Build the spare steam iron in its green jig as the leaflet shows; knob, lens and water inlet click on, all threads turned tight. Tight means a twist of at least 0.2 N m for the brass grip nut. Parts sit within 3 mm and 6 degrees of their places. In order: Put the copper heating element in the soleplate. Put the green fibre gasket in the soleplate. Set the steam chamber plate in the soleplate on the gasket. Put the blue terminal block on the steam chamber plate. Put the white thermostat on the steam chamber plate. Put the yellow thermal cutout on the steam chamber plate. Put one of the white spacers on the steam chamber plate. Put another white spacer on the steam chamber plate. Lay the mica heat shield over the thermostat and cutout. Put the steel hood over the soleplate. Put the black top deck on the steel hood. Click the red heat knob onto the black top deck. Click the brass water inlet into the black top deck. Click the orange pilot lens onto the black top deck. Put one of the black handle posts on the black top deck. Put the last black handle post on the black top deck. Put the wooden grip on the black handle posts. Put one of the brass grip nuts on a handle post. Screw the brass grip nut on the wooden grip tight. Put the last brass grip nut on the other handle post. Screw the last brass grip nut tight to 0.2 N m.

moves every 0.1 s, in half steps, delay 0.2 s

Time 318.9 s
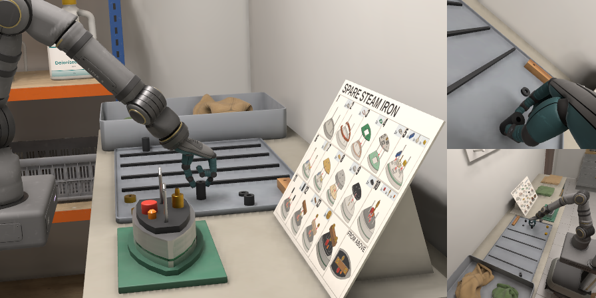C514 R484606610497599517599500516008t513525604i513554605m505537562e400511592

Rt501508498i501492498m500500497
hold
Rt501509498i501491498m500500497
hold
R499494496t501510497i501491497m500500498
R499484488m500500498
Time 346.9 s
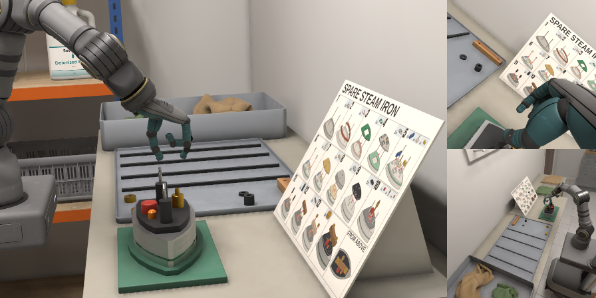C514 R476575553497599516599501515017t513518604i513560605m506536563e400511593

hold
hold
hold
hold
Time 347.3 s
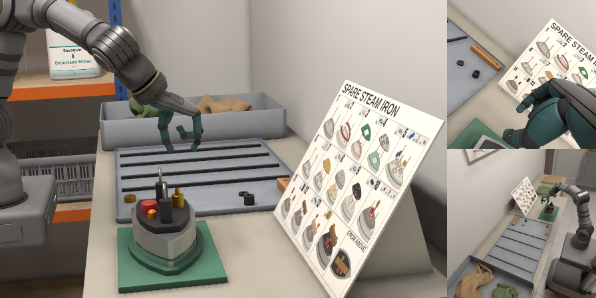C514 R480573556497599515599500515017t513518604i513560605m506536563e400510595

Rt500497501i500505501m500500503
Rt500489502i501514502m499505519
Rt500479501i503523501m498519535
Rt500476498i504523498m496546536
Rt500482497i504514497m498546523
Rm501531506
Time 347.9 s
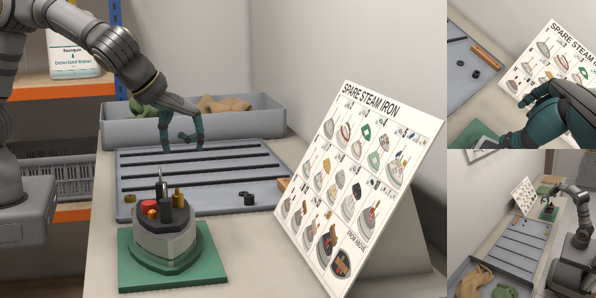C514 R480573556497599516599500515038t512507606i514575607m504540583e400510595

Rm502515500
hold
R504500502t500502501i500494501m500496500
R511504511498500501500t500508501i500488501m500488500
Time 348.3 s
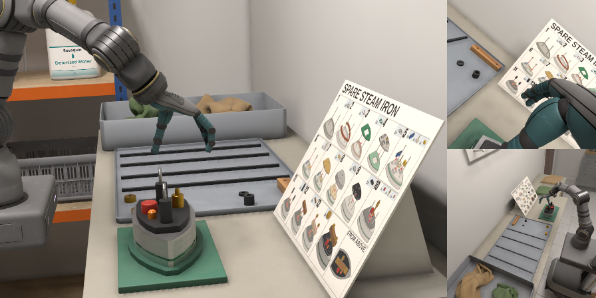C514 R480573556497599516599500515080t512490603i518588604m503586605e400510595

R525510521t500511501i500485501m500488500
R541518539497500500500t500512501i500488500m500488500
R556526552494500499500i500490500m500489500
R573532570493500498500t500506499i500495500m500495500
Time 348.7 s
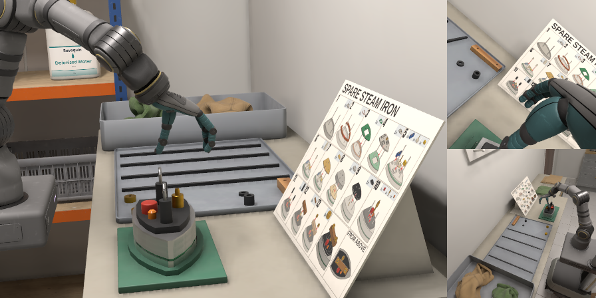C514 R481574557497599515599501515070t512495604i518577605m504578605e401511595

R584538581493500498500t500503498i500496500m500495500
R593542589493500498500t500507499i500498500
R596542593492500499500t501500500i500497500
R597544594490500497500t501506500i500495499m500497499
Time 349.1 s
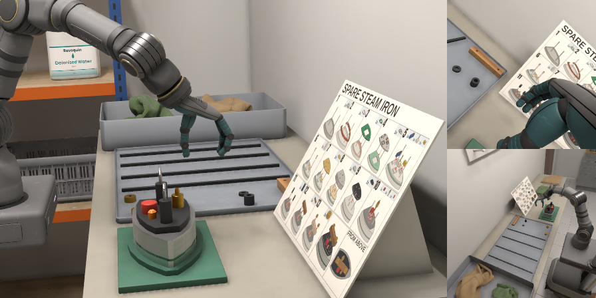C514 R491578567498599512599501515050t512505605i518568605m504569605e405512598

R597544594490500497500t500504500i500501500m499500500
R597544594492500496500t500505500i500499500m500499500
R597544594493500498500t500501500i500503500m500501500e563558545
R597544594493500498500i500501500
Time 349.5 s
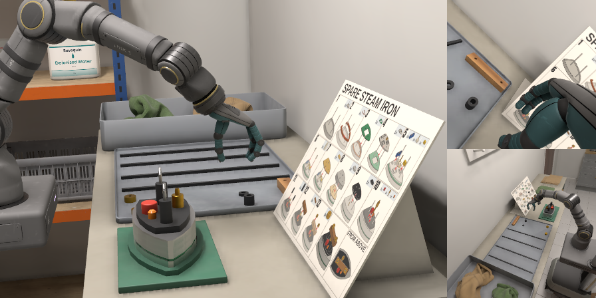C514 R506585581498600507599501515041t513511605i518564605m503566605e413517602

R596544593493500498500m500501500
R586544583493500498500
R572542568495500497500
R552538550
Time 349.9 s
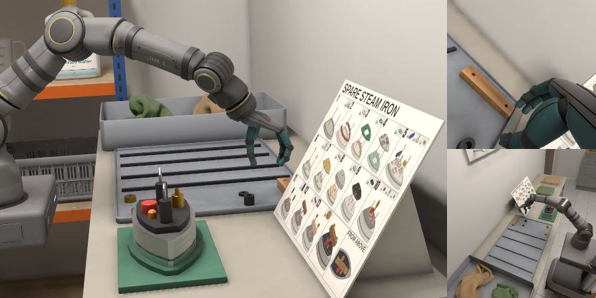C514 R523593598499600503599501515042t513512605i518566605m503566605e426531610

R535532531498500497500
R519522518
hold
hold
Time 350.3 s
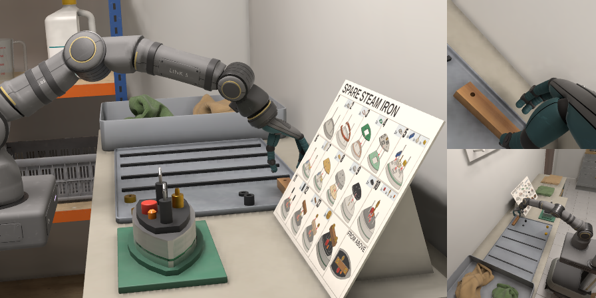C514 R532599606500600501599500515042t513512605i518566605m503567605e431539613

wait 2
R500498497
hold
R500502500
R501512504
R502524509
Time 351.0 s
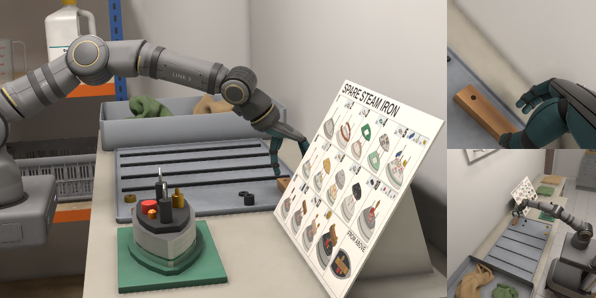C514 R533600607500600500599500515042t513512605i518566605m503567605e431539613

R504538515498500501500
R502544516
R501548514
R500540510
